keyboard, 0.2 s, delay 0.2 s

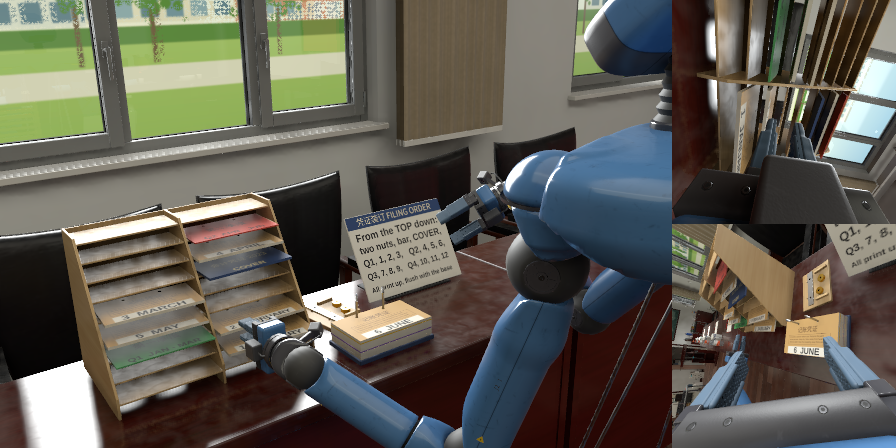R 250 478 1472, -86 51 0, 42 69 59, 94. L -202 605 1233, -57 5 82, -3 -100 4, 20. Base. Camera 1509, -1 30 95, 100 3 0

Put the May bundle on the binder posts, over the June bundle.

L> a45 r7 s14 e1 j1
